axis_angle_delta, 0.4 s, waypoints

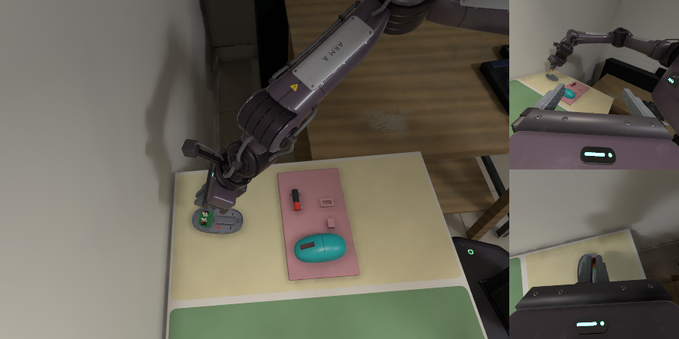R 726 -282 72, 53 -19 -83, -33 -94 1, 7. L 351 132 258, 21 -97 -7, -95 -22 20, 110. Camera 667 124 767, -7 -54 -84, -97 23 -6

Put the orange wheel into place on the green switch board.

right position: 0.5 1.5 -2.0; rotation: 0.20 -0.72 -0.66 0.6; gripper: 0.4
left position: 0.0 0.0 0.0; rotation: 0.02 -0.95 -0.31 0.1
